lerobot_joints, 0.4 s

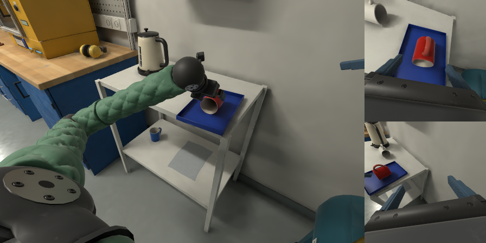R joints 65 35 -37 117 -117 72 -2, 795 -62 295, 62 64 -46, 78 -54 32, 110. L joints 39 57 -26 139 -141 97 56, 662 319 115, 74 7 -66, 9 -100 0, 110. Torso joints 563. Camera 130 52 453, 63 46 -63, 59 -81 0
{"right_j1.pos": 64.9, "right_j2.pos": 35.2, "right_j3.pos": -37.5, "right_j4.pos": 116.7, "right_j5.pos": -117.1, "right_j6.pos": 72.4, "right_j7.pos": -2.0, "right_grip.pos": 100, "left_j1.pos": 38.7, "left_j2.pos": 56.8, "left_j3.pos": -26.4, "left_j4.pos": 139.3, "left_j5.pos": -140.9, "left_j6.pos": 97.0, "left_j7.pos": 55.9, "left_grip.pos": 100, "t1.pos": 562.8}

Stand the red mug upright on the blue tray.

{"right_j1.pos": 64.9, "right_j2.pos": 35.2, "right_j3.pos": -37.5, "right_j4.pos": 116.7, "right_j5.pos": -117.1, "right_j6.pos": 72.4, "right_j7.pos": -2.0, "right_grip.pos": 100, "left_j1.pos": 36.6, "left_j2.pos": 55.2, "left_j3.pos": -29.0, "left_j4.pos": 133.6, "left_j5.pos": -145.8, "left_j6.pos": 91.5, "left_j7.pos": 53.9, "left_grip.pos": 100, "t1.pos": 562.8}
